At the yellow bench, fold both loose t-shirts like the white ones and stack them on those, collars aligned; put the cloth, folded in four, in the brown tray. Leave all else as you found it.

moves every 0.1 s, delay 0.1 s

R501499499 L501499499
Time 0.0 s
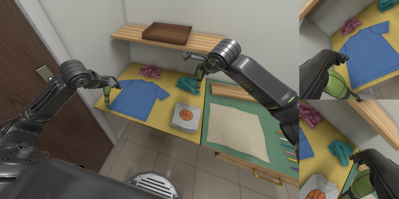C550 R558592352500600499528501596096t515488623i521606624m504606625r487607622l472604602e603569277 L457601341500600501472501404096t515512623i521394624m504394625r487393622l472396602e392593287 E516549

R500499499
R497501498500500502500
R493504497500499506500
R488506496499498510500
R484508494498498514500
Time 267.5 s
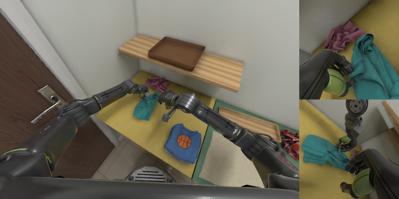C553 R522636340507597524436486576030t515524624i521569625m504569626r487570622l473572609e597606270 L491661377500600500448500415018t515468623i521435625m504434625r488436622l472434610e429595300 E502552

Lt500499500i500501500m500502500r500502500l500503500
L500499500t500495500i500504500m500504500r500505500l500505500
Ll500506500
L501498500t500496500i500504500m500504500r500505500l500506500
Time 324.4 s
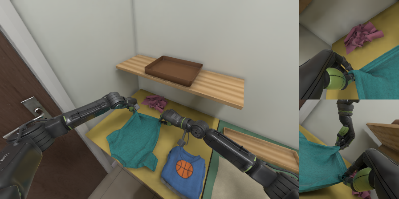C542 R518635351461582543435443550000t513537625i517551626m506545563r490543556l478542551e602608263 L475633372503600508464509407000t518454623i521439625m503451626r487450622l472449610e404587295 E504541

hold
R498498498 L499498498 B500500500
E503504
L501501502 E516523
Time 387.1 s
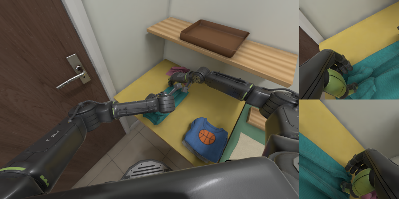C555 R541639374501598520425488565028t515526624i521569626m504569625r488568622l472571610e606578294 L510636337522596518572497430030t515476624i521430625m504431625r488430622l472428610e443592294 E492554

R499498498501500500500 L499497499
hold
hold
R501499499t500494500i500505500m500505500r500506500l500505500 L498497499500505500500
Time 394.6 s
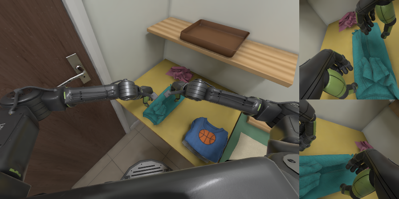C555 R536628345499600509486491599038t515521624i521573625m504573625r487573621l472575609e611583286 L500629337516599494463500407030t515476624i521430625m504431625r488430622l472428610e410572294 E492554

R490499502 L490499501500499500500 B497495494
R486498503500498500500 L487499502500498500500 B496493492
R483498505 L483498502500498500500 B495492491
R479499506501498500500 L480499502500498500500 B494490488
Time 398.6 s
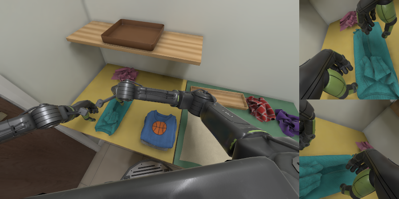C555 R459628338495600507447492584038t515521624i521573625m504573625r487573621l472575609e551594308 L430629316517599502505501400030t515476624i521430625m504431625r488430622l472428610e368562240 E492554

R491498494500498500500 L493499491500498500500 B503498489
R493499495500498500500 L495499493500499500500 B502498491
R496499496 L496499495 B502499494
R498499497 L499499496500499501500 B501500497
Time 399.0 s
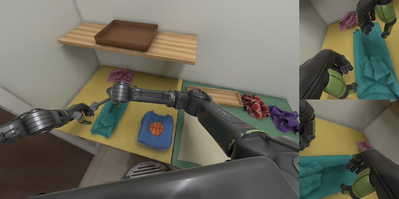C554 R455628335495600507443492582038t515521624i521573625m504573625r487573621l472575609e548593309 L426629312517598502508501400030t515476624i521430625m504431625r488430622l472428610e367560234 E492554

R499499498
L500499499
hold
hold
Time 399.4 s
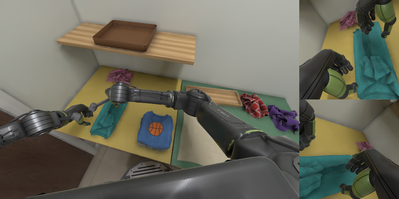C554 R454628335495600507443492582038t515521624i521573625m504573625r487573621l472575609e547593309 L425629312517599502509501400030t515476624i521430625m504431625r488430622l472428610e367560234 E492554

hold
E510501
E535503
E566505
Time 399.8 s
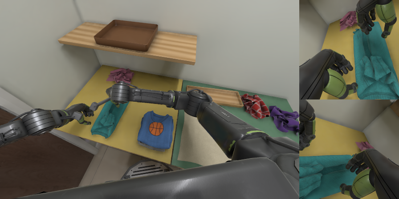C555 R456628336495600507445492583038t515521624i521573625m504573625r487573621l472575609e549593308 L427629314517599502507501400030t515476624i521430625m504431625r488430622l472428610e367560237 E493554

E590507
E594507
E576506
hold
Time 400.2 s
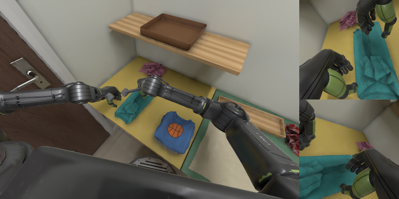C556 R497627345498600508478492597038t515521624i521573625m504573625r487573621l472575609e573592286 L462628334516599496471501404030t515476624i521430625m504431625r488430622l472428610e379560284 E514555

hold
hold
hold
hold
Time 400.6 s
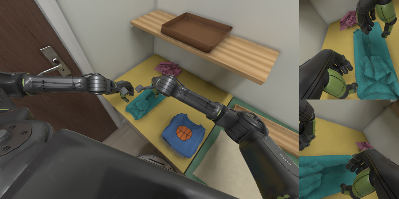C557 R509627344499600508489492599038t515521624i521573625m504573625r487573621l472575609e579592278 L473628338516599494461501408030t515476624i521430625m504431625r488430622l472428610e385559297 E520556

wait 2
R496500491500502503500t500502500i500499500m500499500r500497500l500498500 L499499497501506500500t500501500m500499500r500499500l500499500
R492500482500503506500t501508499i500496499m500498499 L497500496502511500500
R490501479501504507500t500503500i500498500m500499500r500498500 L496500496503513500500
R491501480501504507500t501508498i500496499m500497499 L496500496503513500500
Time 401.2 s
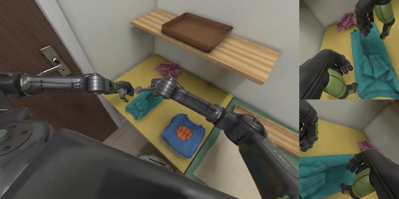C557 R507627341495600508491491599034t515523624i521572625m504572625r488571621l472574609e579594276 L473629337515599494453502412031t515476624i521430625m504430625r488429622l472427610e384559295 E520556

R491501480500504507500t500501500i500500501m500499500 L497500496503513500500
R491501480500504507500t500497500 L497500496503513500500
R491502479500504506500t499495501 L496500497502513500500
R491502480500504506500e497510492 L497501496502512500500
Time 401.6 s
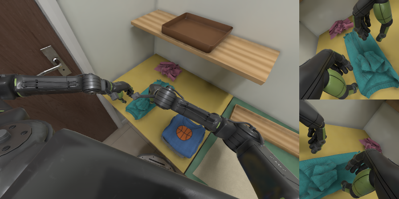C557 R502628333485598510499490599029t516527624i521570626m504571625r488571621l472573609e579601272 L471629336514599496436506423032t515477624i521430625m504430625r488429622l472427610e382557292 E520556

R488505481500505505500e494510493 L497503495502509500500
R486508483500505504500 L497506495502506500500
R485510484500504503500 L497507495502504500500
R485510484500504503500 L497507494502504500500
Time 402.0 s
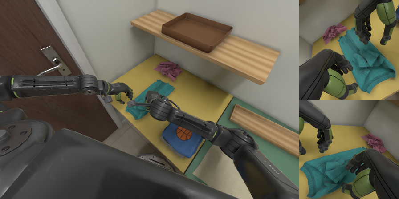C557 R497631325478597511507490599032t515523624i521570626m504571625r488571621l472573609e576606268 L469631335514599497426508433032t515477624i521430625m504430625r488429622l472427610e381557290 E520556

R485510483501504503500 L498507494502504500500
R485509483501505503500 L498507494502503500500
R485509483500505503500 L498507495501503500500
R487509485500504502500 L498506495501504500500
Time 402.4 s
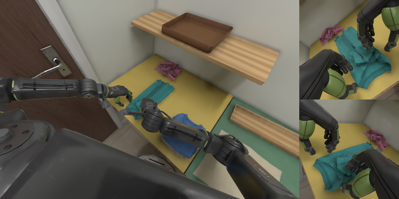C557 R490636318475596514514490598032t515523624i521570626m504571625r488571621l472573609e570611264 L468635333513599499423510437032t515477624i521430625m504430625r488429622l472427610e381557289 E520556

R492506491500502501500e493504498 L499504497
R498502496
R501499499 L501499499
hold
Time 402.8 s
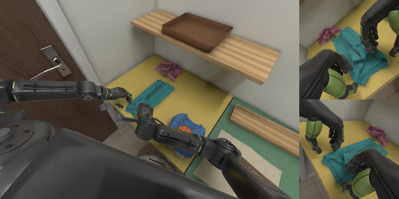C557 R486638314473595515518490598032t515523624i521570626m504571625r488571621l472573609e567614262 L467637332514599499420510440032t515477624i521430625m504430625r488429622l472427610e381557289 E520556

hold
hold
R501500500 L501499499
R502500500 L502499499
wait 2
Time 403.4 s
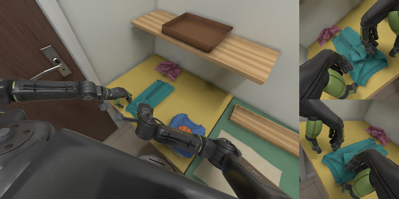C557 R486638314473595514518490598032t515523624i521570626m504571625r488571621l472573609e567614262 L467637332514599499420510440032t515477624i521430625m504430625r488429622l472427610e381557289 E520556

R501499499
hold
R501502499 L501502499
R501507499 L501506499501500500500
R501510499501501500500 L500510499
R500510500 L500511499
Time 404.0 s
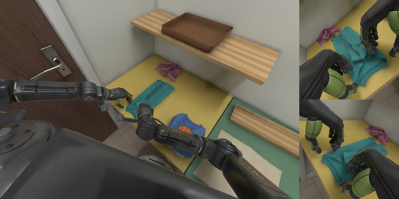C557 R486640314473595514518490598032t515523624i521570626m504571625r488571621l472573609e567614262 L467638332514599500420511440032t515477624i521430625m504430625r488429622l472427610e381557290 E520556

R500510500 L500511498501500499500
R501510500501500500500 L500510499
R500507499 L501507499
R500503499 L501503499
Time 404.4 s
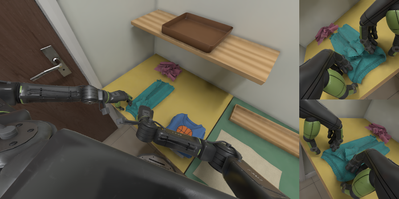C557 R486645314474595516518489598032t515523624i521570626m504571625r488571621l472573609e568615260 L467643332515599500421512440032t515477624i521430625m504430625r488429622l472427610e382559291 E520556

hold
hold
R501501499 L501501499
R501502499 L501503499
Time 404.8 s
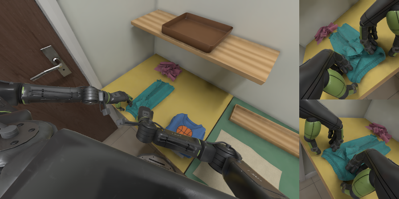C557 R486646314473595516518489598032t515523624i521570626m504571625r488571621l472573609e567616259 L467644332515599501421512440032t515477624i521430625m504430625r488429622l472427610e382560291 E520556

hold
R500500500
hold
hold
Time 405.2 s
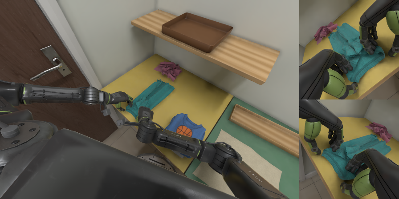C557 R486647314474595516518489598032t515523624i521570626m504571625r488571621l472573609e567616259 L467645332515599501421512440032t515477624i521430625m504430625r488429622l472427610e382560292 E520556

R501499499
R501500499 L500500499
L500501499
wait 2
Rm500500501
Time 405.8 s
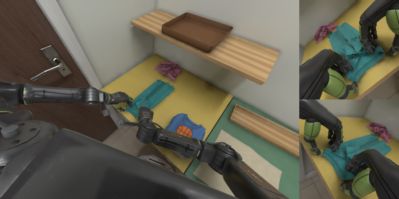C557 R486647314473595516518489598032t515523624i521570626m504570625r488571621l472573609e567616259 L467646332515599501421512440032t515477624i521430625m504430625r488429622l472427610e382561292 E520556

Lm501500500
hold
R500500499m499500500 L501500499
R500501499
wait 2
L501500499
L501501499
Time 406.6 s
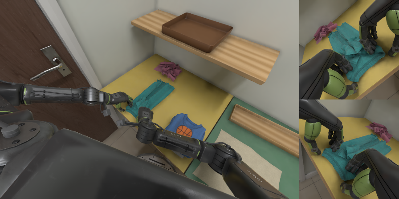C557 R486647314474595516518488598032t515523624i521570626m504570625r488571621l472573609e567616259 L467646332515599501421512440032t515477624i521430625m505430625r488429622l472427610e382561292 E520556

Lm499500500
hold
Rm501500500
R501500500
hold
Rt500504500i500493499m500495500r500496500l500495500 Lt500495500i500505500m500505500r500505500l501505500
R501500500 L501500500
R501500501t500504500r500496500l501495500 L502500501i500505500m500505500r500505500l500505500
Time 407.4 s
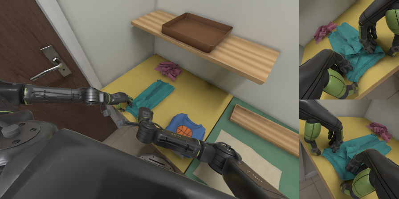C557 R486647314474595516518488598031t515524624i521569626m504570625r488570621l472572609e567616259 L467646332514599501421512440030t515476624i521431625m504430625r488430622l472428610e383561292 E520556

R501500501t500504500i500496500m500495500r500496500l501494500 Lt500496500i500505500m500505500r500506500l500505500
R501501501i500497500r500496500l500494500 L502500501t500496500i500505500m500505500r500505500l500505500
R501501501t500504500i500496500m500496500r500496500l500494500 Lt500496500i500506500m500505500r500506500l500506500
R501501501t500504500i500496500m500496500r500496500l500494500 L501500500t500496500i500506500m500505500r500506500l500506500
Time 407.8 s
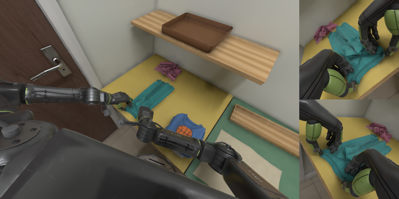C557 R486647315474595516518488598019t515529624i521562625m504564625r488565621l473565609e567616259 L468646332515599501421512441018t515470624i521438626m504437625r488437622l472435610e383561293 E520556

Rt500504500i500496500m499496500r500496500l500494500 L501500500t500496500i500506500m500505500r500506500l500506500
R501501501t500504500i500496500m499496500r500496500l500494500 L502500500t500496500i500506500m500505500r500506500l500506500
Rt500504500i500496500m500496500r500496500l500494500e501498503 Lt500495500i500506500m500505500r500506500l500506500
R501501501t500504500i500496500m500496500r500495500l500494500 L501500500t499495500i500507499m500505500r500506500l500506499
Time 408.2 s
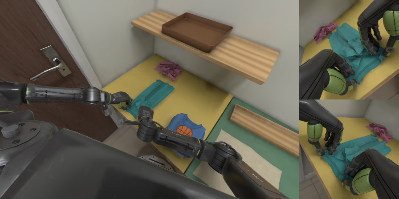C557 R486647316474595516518488598011t515533624i521557625m504560625r488560621l472557610e567616259 L469646333515599501421512441008t516466624i521444626m504442625r488444622l472442610e383562293 E520556

Rt500505500i500496500m500496500l500494500 L501500500t499495500i500507499m500505500r500506500l500506499
R500502501t499505500i500495500m500496500r500495500l501495500 L501501500t499494500m500506500r500505499l501505500
Rt499505500i500495500m500496501r500495500 L501501500t500493500i500503499m500506500
R501502500t499506499i500495499m500496500r500495500 L501501500t500492499m501501499
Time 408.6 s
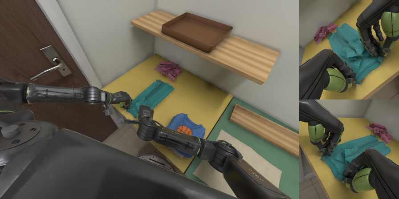C557 R487647317474595517518488598003t516537625i521553626m504556625r488555621l472550610e568615260 L469646333515599501420512441000t515463625i521452625m503446626r488452622l472450609e383562293 E520556

Rt499507500i500495499m500502501r500495500 Lt500490499
Rt500507499r500495500 Lt501490496i499504498m501504498
Rt500507499m500503500r500496500 L500501500t501484494i499508497m500506498
Rt501506498i499497499m500499500 Lt502477491i498511496m500509498
